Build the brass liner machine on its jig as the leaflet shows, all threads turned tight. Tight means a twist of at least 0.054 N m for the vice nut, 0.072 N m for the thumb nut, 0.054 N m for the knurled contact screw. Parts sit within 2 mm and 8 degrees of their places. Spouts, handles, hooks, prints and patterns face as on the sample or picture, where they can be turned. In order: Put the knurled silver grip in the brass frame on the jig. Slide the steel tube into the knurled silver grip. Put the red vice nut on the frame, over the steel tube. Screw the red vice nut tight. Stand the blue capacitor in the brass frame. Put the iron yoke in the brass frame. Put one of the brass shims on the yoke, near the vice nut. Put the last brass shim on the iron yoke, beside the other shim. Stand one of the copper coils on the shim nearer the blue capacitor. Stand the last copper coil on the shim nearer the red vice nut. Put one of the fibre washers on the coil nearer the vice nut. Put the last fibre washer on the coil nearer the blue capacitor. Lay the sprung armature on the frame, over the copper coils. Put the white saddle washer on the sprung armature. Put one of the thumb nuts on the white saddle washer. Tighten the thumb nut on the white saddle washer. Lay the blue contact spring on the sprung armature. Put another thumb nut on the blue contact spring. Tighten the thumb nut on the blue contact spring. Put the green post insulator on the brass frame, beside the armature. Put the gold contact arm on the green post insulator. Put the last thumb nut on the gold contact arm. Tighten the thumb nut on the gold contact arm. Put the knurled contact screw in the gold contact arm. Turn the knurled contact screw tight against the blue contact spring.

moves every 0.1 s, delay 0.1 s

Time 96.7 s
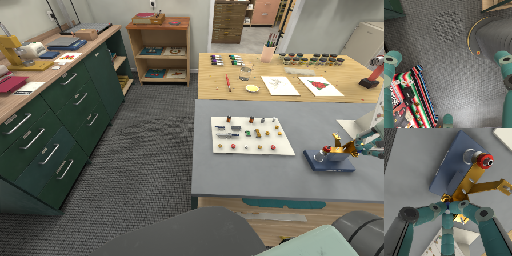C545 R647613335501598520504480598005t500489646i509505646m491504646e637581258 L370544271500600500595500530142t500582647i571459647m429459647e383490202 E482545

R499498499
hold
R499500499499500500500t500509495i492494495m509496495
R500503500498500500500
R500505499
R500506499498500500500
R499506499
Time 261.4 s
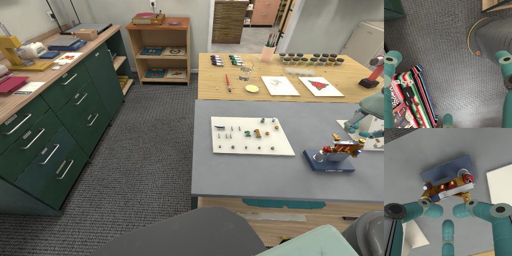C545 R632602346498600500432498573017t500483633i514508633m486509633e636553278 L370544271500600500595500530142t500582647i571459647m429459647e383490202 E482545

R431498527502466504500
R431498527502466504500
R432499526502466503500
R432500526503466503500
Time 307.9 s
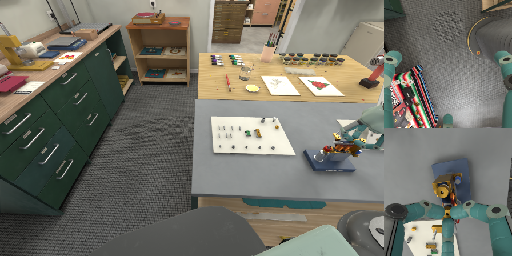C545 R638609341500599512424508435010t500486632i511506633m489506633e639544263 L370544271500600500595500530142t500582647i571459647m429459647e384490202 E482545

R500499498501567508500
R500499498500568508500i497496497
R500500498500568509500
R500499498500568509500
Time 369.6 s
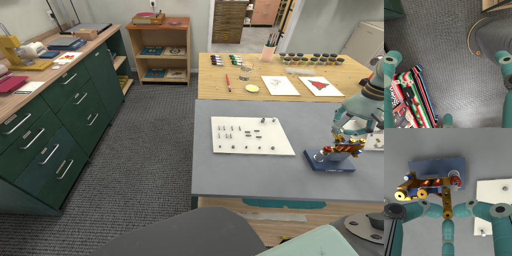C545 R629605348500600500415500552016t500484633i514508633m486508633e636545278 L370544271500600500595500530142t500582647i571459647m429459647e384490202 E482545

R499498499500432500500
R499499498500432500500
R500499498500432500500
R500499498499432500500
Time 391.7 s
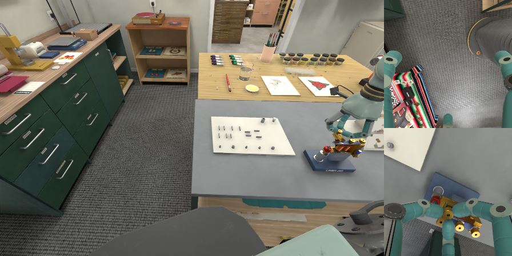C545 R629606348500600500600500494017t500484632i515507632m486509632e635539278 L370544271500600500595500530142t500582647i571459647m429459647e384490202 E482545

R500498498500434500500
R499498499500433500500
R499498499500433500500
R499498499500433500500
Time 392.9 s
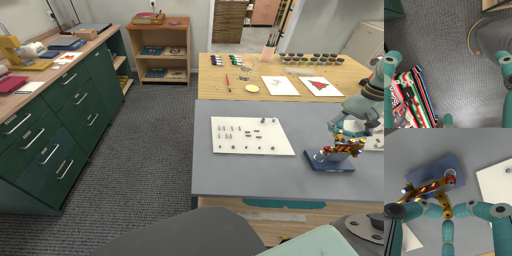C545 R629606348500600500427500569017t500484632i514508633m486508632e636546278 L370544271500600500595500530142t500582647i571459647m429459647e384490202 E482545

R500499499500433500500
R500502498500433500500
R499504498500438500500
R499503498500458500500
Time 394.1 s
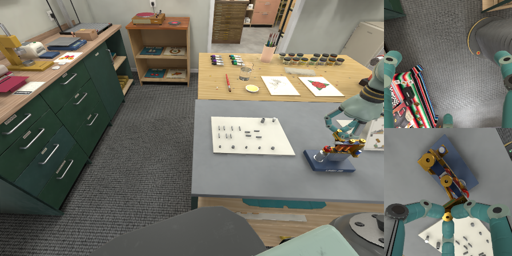C545 R629607348500600501405500469012t500485634i511507634m487508634e636547277 L370544271500600500595500530142t500582647i571459647m429459647e384490202 E482545

Rt500506496i494496495m507495495
Rt500510494i489494491m511493491
R500499498500503500500i490495492
R500498498500516500500t500508495m509494493e500504502
R500498499500530500500
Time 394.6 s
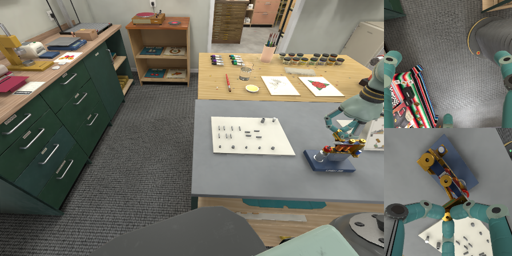C545 R629607348500600500404500470010t500486632i511506632m489507632e636547277 L370544271500600500595500530142t500582647i571459647m429459647e384490202 E482545

R500498499500540500500t500509495i489494492m510493492
R500498499500543500500t500508495i490495493m509493493
R499498499500544500500
R499498499500541500500i489497493m508491493
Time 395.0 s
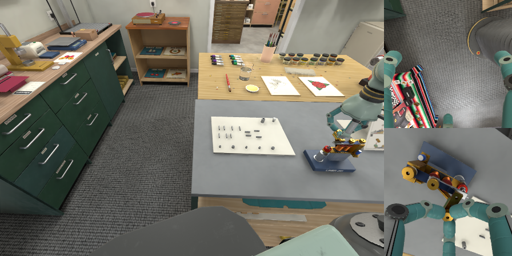C545 R629607348500600500401500515010t500487632i512504632m490509632e636547278 L370544271500600500595500530142t500582647i571459647m429459647e384490202 E482545

R499498499500528500500i488498493
R500498499500514500500
Rt500508495i486498492m508488492
Rt500509494i485498490m509487490
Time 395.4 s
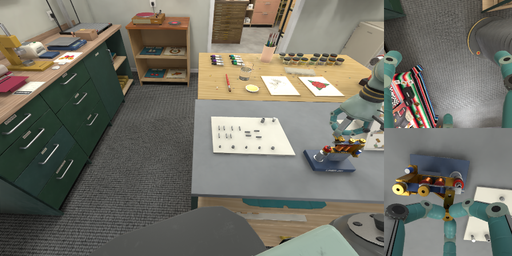C545 R629607348500600500411500545010t500487632i512503632m490509632e636547278 L370544271500600500595500530142t500582647i571459647m429459647e384490202 E482545

Rt500510493i483497489m510486489
R500498498500502500500i483498489
R500498498500509500500
R500498498500517500500
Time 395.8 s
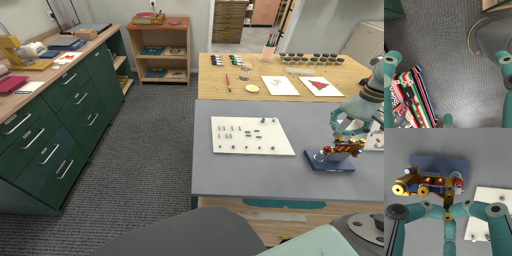C545 R629607348500600500412500547010t500487632i512503632m490509632e636547278 L370544271500600500595500530142t500582647i571459647m429459647e384490202 E482545

R500498499500522499500
R500498499500522499500
R500498499500516499500i482499489m510485489
hold
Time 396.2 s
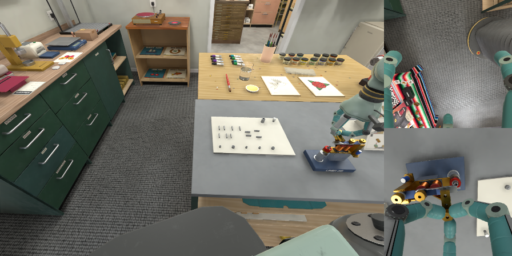C545 R629607348500600500424500566010t500487632i512503632m490509633e636547278 L370544271500600500595500530142t500582647i571459647m429459647e384490202 E482545

R500498498
Ri482500488m510484488
hold
Rt500507496i487499492m508488492
Rt500502499i496500498m502496498
Rt500499500i501500500m499500500
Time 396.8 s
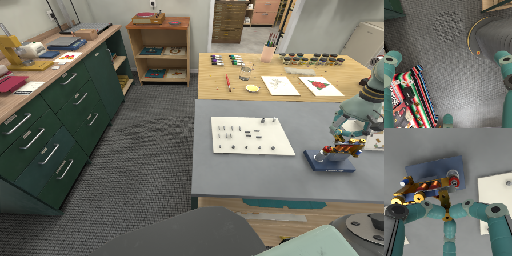C545 R629607348501600500427501569010t500487632i511504632m490509633e636546278 L370544271500600500595500530142t500582647i571459647m429459647e384490202 E482545

Rt500498500i502501500m498501500
Rt500497500i503502500m497501500
hold
hold
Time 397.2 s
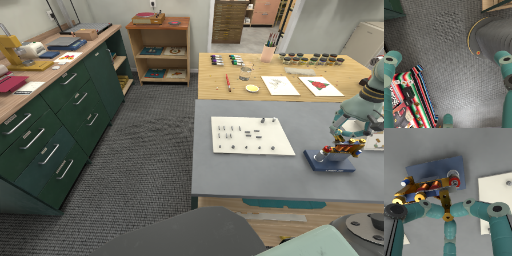C545 R629607348501600500427501569015t500485633i514505633m488511633e636546278 L370544271500600500595500530142t500582647i571459647m429459647e384490202 E482545

Ri501502500m499499500
R499497499
R499492499i500502500m499498500
R499486499
R499480499
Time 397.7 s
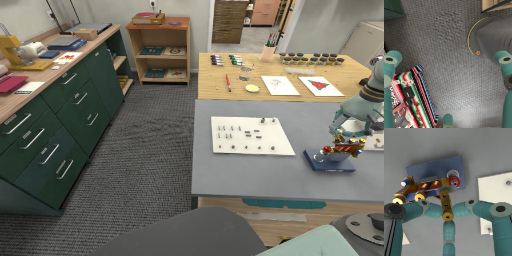C545 R629607348501600500428501569018t500483633i515507633m486510633e636546278 L370544271500600500595500530142t500582647i571459647m429459647e384490202 E482545

R500478498i500501500
R500480498
R500485498
R499491499
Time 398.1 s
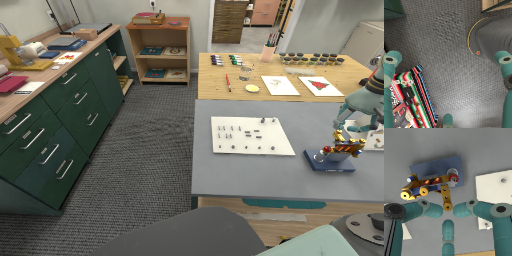C545 R629600348501600500428501569018t500483633i515508633m485509633e636546278 L370544271500600500595500530142t500582647i571459647m429459647e384490202 E482545

hold
hold
hold
R500498498
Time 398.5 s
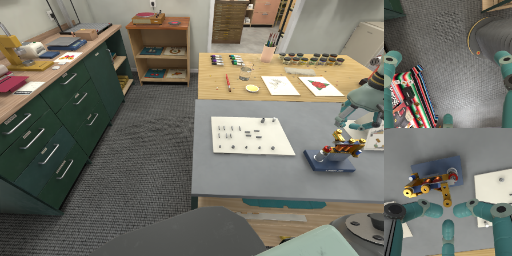C545 R629598348501600500428501569018t500483633i515508633m485509633e636546278 L370544271500600500595500530142t500582647i571459647m429459647e384490202 E482545

Re500505502
Re501509501
hold
Re501510502
R500499499500500500500
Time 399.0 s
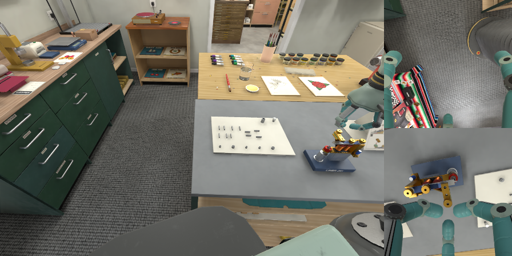C545 R629598348501600500428500569018t500483633i515508633m485509633e636548279 L370544271500600500595500530142t500582647i571459647m429459647e384490202 E482545

R499499499e501509503
Re501508502
hold
hold
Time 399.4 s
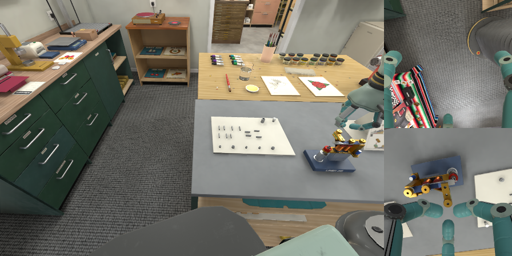C545 R629598348500600500427500569018t500483633i515508633m485509633e636550279 L370544271500600500595500530142t500582647i571459647m429459647e384490202 E482545

Re500506502 Le499500502
hold
hold
Re500505502
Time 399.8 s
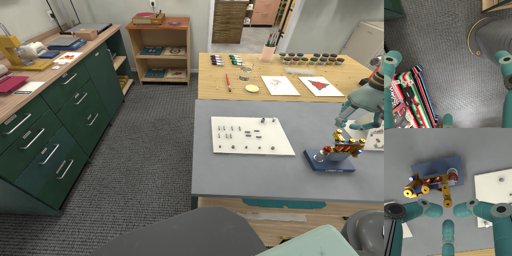C545 R629598348500600500428500569018t500483633i515508633m485509633e636552279 L370544271500600500595500530142t500582647i571459647m429459647e384490202 E482545

hold
hold
Re499505502 Le500499502
hold
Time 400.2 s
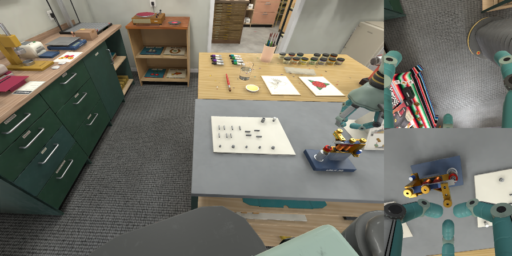C545 R629597348500600500428500569018t500483633i515508633m485509633e636552279 L370543271500600500595500530142t500582647i571459647m429459647e384490202 E482545

hold
Re500504501
Re500504501
Re500504501
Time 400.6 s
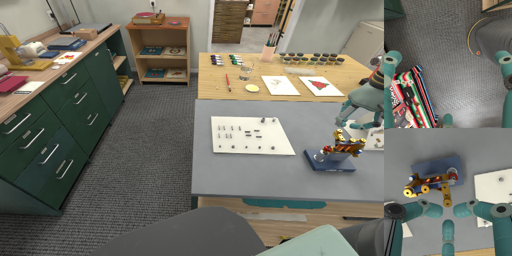C545 R629598348500600500428500569018t500483633i515508633m485509633e636554280 L370543271500600500595500530142t500582647i571459647m429459647e384490202 E482545

Re499507503 Le500499502
hold
hold
hold
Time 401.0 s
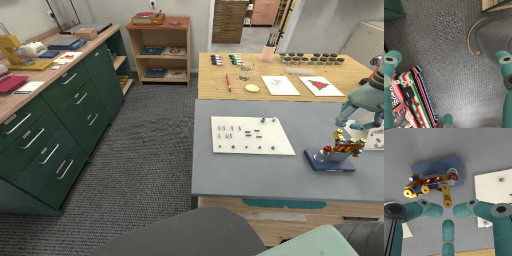C545 R629598348500600500428500569018t500483633i515508633m485509633e636555280 L370544271500600500595500530142t500582647i571459647m429459647e384489202 E482545

Re499506503 Le500499502
hold
hold
hold
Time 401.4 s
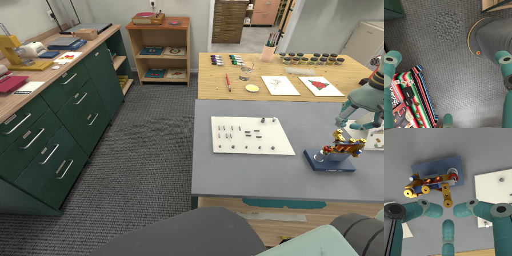C545 R629598348500600500428500569018t500483633i515508633m485509633e636558281 L370544271500600500595500530142t500582647i571459647m429459647e384489202 E482545

hold
hold
R494504507501494500500t500499500m499500500
R487510516501488500500
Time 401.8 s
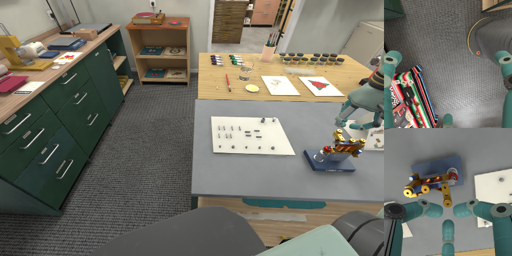C545 R629598348500600500427500568018t500483633i515508633m485509633e635557281 L370544271500600500595500530142t500582647i571459647m429459647e384489202 E482545

R478520529500478500500
R472525538500472500500
R470528541500470500500
R472526538501472500500e479484539
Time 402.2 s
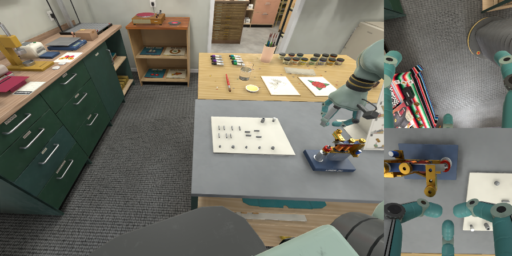C545 R622605359500600499412500548019t500482633i515508633m485509633e633552288 L370544271500600500595500530142t500582647i571459647m429459647e384489202 E482545

R478520529501478501500e482492530
R484513520501484501500e486497522
R492506510
R496501503501496500500
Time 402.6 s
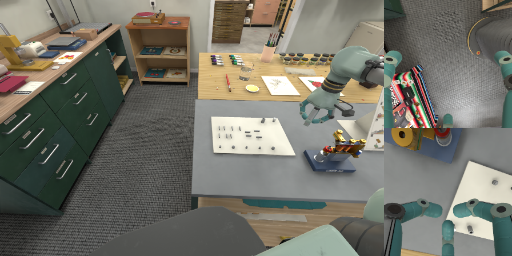C545 R615613368500600499403500524019t500482633i515508633m485509633e627548298 L370544271500600500595500530142t500582647i571459647m429459647e384489201 E482545

R499499499501499500500
hold
hold
B501499500
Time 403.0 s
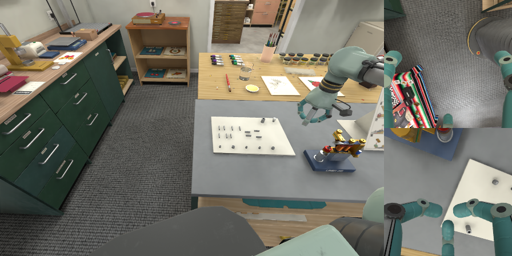C545 R614613369500600500403500522019t500482633i515508633m485509633e626548300 L370544271500600500595500530142t500582647i571459647m429459647e384489202 E482545

B507495500
B516490500
B523486500
B520487500
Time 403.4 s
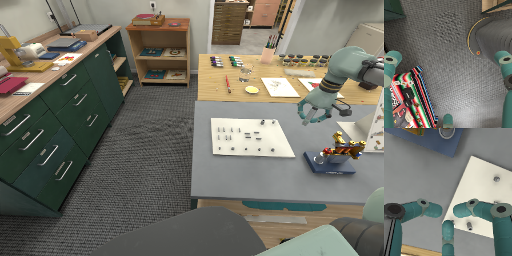C545 R614612370500600501403500523019t500482633i515508633m485509633e626548302 L370544272500600500595500530142t500582647i571459647m429459647e384490204 E482545

hold
hold
hold
hold
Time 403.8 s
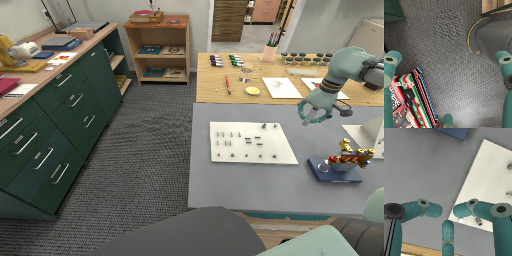C546 R614613368500600500403500522019t500482633i515508633m485509633e626548297 L370543269500600500595500530142t500582647i571459647m429459647e383490198 E482545

hold
hold
hold
hold
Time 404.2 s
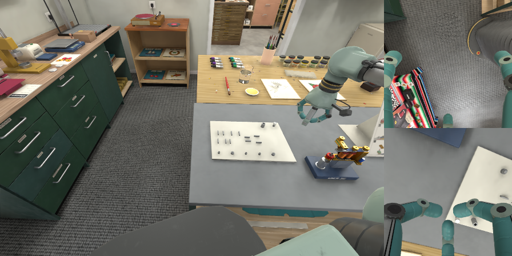C545 R615613370500600500403500523019t500482633i515508633m485509633e626548301 L370544271500600500595500530142t500582647i571459647m429459647e384490203 E482545

hold
hold
hold
hold
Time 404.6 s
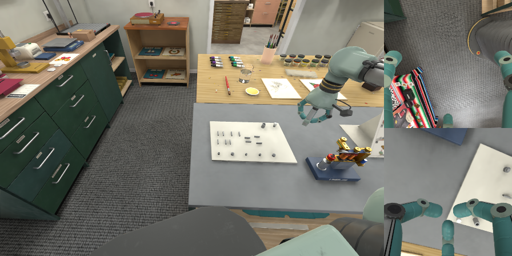C545 R615613369500600501403500522019t500482633i515508633m485509633e626548299 L370544270500600500595500530142t500582647i571459647m429459647e384489201 E482545

R494503506500495500500
R489508515500490500500
R481515526500481500500
R475520534500475499500
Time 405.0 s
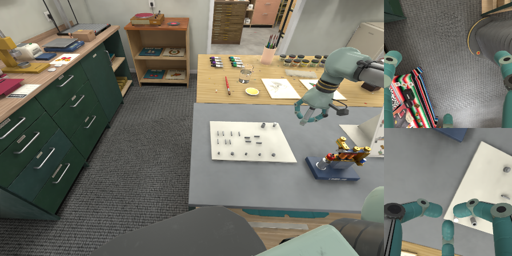C545 R612616373500600500401499513019t500482633i515508633m485509633e623547304 L370544271500600500595500530142t500582647i571459647m429459647e384489202 E482545

R470523539500471499500
R470525540501470499500
R475526533501475500500
R482527523501482500500
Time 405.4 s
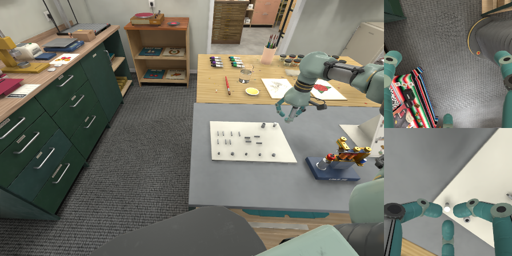C545 R602625387500600500402500478019t500482633i515508633m485509633e610550318 L370544271500600500595500530142t500582647i571459647m429459647e384489201 E482545

R491523511500490500500
R497517504501496500500
R500509500
hold
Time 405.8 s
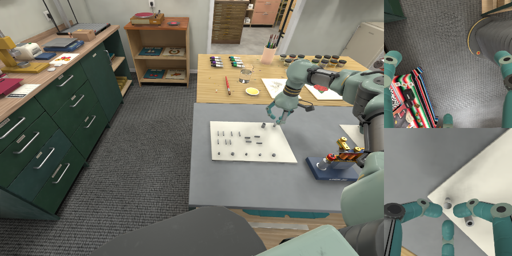C545 R600632390500600500405500470019t500482633i515508633m485509633e606554322 L370544270500600500595500530142t500582647i571459647m429459647e384489201 E482545

hold
hold
R499499498
R500501498
R500503498
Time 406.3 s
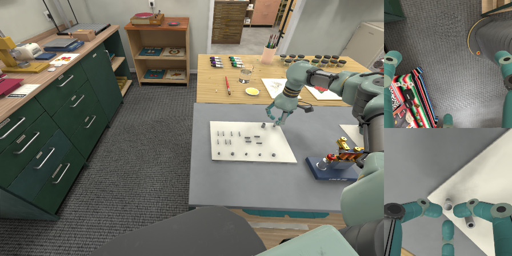C545 R600632390500600501405500470019t500482633i515508633m485509633e606555322 L370544271500600500595500530142t500582647i571459647m429459647e384489201 E482545

R500505498
R500506499
R500506499
R500505499
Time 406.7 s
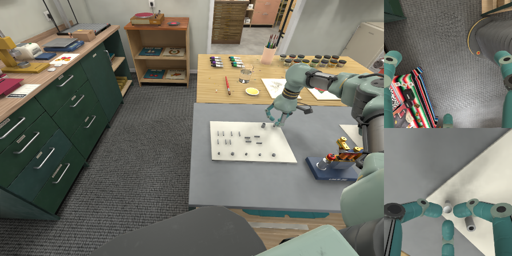C545 R600634390500600500405500470019t500482633i515508633m485509633e606556322 L370544271500600500595500530142t500582647i571459647m429459647e384489201 E482545

R499505499
R499505498e495500505
R499504498e495501505
R500501499500500500500
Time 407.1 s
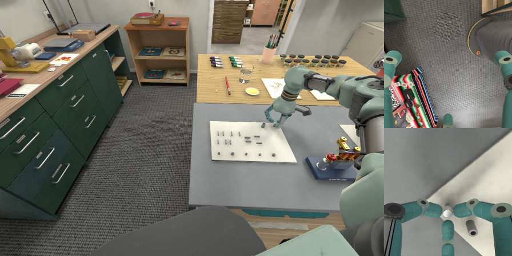C545 R600637390500600500405500470019t500482633i515508633m485509633e605557323 L370544271500600500595500530142t500582647i571459647m429459647e384489201 E482545

hold
hold
hold
Rt500502500i498499500m502499500
Rt500505500i495498500m505497500
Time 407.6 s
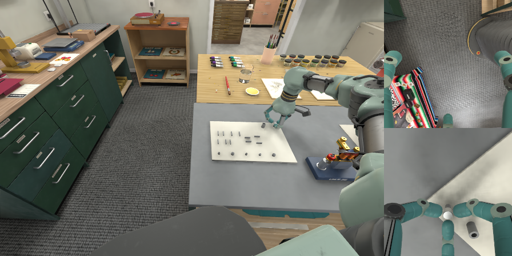C545 R600637391500600500405500470019t500482633i515508633m485509633e605556323 L370544271500600500595500530142t500582647i571459647m429459647e384489201 E482545

Rt500505500
Rt500505500i495497500m505497500
Rt500500499i500500499m505497499
Rt500501498i497498497m503498497
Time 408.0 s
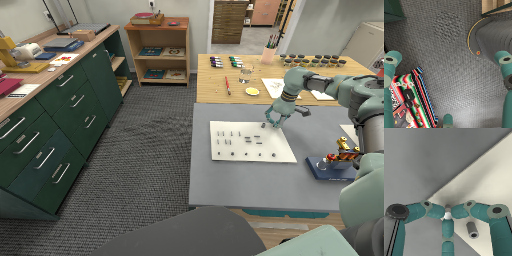C545 R600637390500600500405500470010t500487634i511507634m489506634e605556323 L370544271500600500595500530142t500582647i571459647m429459647e384489201 E482545

Rt500503497i495497496m504498496
Rt500503498i496498497m502499497
Ri496498498
Rt500502499
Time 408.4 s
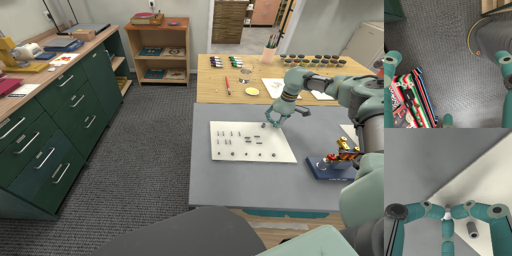C545 R600637390500600500405500470010t500486632i511507632m489506632e604556323 L370544271500600500595500530142t500582647i571459647m429459647e384489201 E482545

Rm503498498
Ri497498498
hold
R500490498
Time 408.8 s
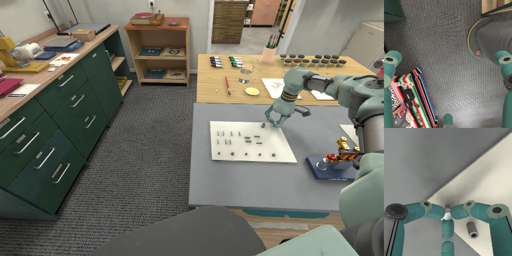C545 R600637390500600500405500470010t500486632i511507632m489506632e605556323 L370544271500600500595500530142t500582647i571459647m429459647e384489201 E482545

R500478498
R504464490500497500500
R509454478500492500500
R515451464500486500500
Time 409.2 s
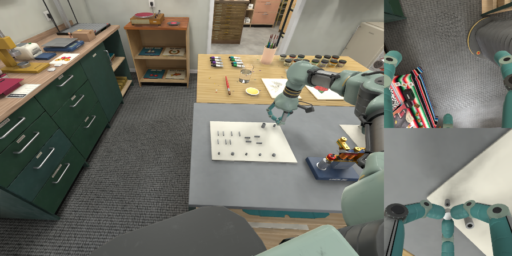C545 R601628388500600500406500467010t500486632i511507632m489506632e609552319 L370544270500600500595500530142t500582647i571459647m429459647e384489201 E482545

R519453455500482500500
R522456450500480500500t500503499i496497498
R523458448499479500500t500503498i496497497m504498497
R523460448499479500500
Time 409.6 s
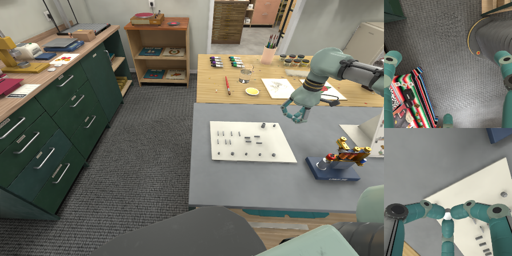C545 R608613372500600501415501447010t500487632i511506632m489506632e624548303 L370544271500600500595500530142t500582647i571459647m429459647e384489202 E482545

R523462447499479500500
R524468444499479500500m504498498
R526473441499479500500
R527477439499479500500
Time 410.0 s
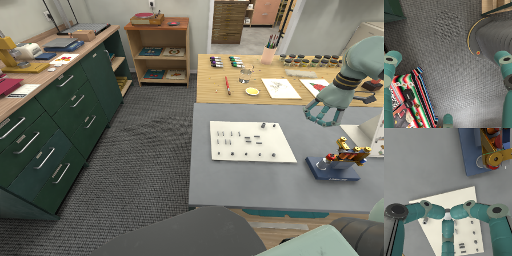C545 R616601353500600501431501428010t500487632i511506632m489506632e634553285 L370544271500600500595500530142t500582647i571459647m429459647e384489202 E482545

R527479439499479500500
R524488447499481500500
R520499457499484500500
R513510474499489500500
